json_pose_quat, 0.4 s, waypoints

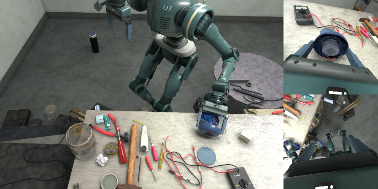R 414 39 1177, 0 0 -100, 0 -100 0, 110. L 320 560 854, 78 39 -48, 45 -89 1, 104. Camera 898 690 1699, -44 -46 -77, -73 69 1
{"right": {"position": [0.414, 0.039, 1.177], "rotation": [0.001, -1.000, -0.001, 0.000], "gripper": 0.110}, "left": {"position": [0.320, 0.560, 0.854], "rotation": [0.116, -0.837, -0.203, -0.495], "gripper": 0.104}}

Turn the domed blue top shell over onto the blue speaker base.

{"right": {"position": [0.414, 0.040, 1.177]}, "left": {"position": [0.305, 0.553, 0.848], "rotation": [0.114, -0.841, -0.205, -0.488], "gripper": 0.094}}
